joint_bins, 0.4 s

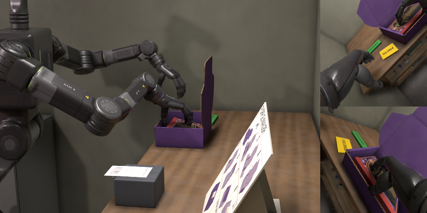R joints 57 -1 -69 80 17 -69 54, 526 153 895, 14 12 -98, 92 34 17, 70, tips 14 5 124, 21 89 125, 4 90 125, -12 90 122, -28 92 108. L joints 38 65 -25 87 81 -68 -20, 502 433 955, 0 0 -100, -89 46 0, 80, tips 15 1 124, 21 -94 126, 4 -94 125, -13 -95 121, -28 -96 107. Torso joints 318. Base. Camera 498 -1721 1398, -2 97 -22, 100 1 -2

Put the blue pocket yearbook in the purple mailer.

147 128 129 122 161 121 127 176 129 128 128 128 128 128 128 128 128 128 128 128 128 128 128 128 128 128 128 128 128 128 214 128 128 128 128 128 128 128 128 128 128 128 128 128 128 128 128 128 128 128
